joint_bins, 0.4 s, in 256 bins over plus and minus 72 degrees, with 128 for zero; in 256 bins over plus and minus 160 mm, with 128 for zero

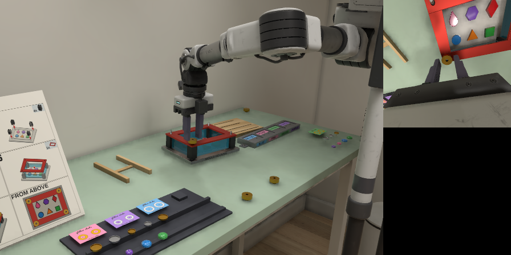R joints -92 100 105 118 88 72 166, 589 251 85, 0 0 -100, -17 -99 0, 32. Torso joints 682. Base. Camera -189 1127 499, 63 -71 -32, -74 -67 3

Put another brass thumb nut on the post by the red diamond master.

136 130 124 133 126 129 110 103 128 128 128 128
